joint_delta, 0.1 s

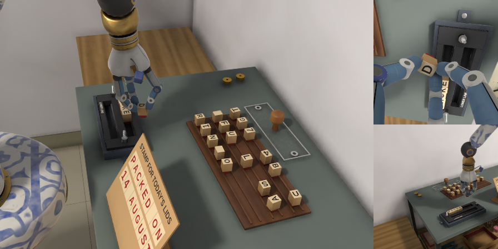R joints -7 26 35 119 -33 41 -91, 404 218 907, 11 -5 -99, -90 42 -12, 16, tips 0 -29 147, 8 4 148, -8 5 147. Torso joints 526. Base. Camera 270 -631 1499, 23 76 -61, 96 -27 3

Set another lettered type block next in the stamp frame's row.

R490512531521456471414485t500507498i498495498m502497499 B500500500
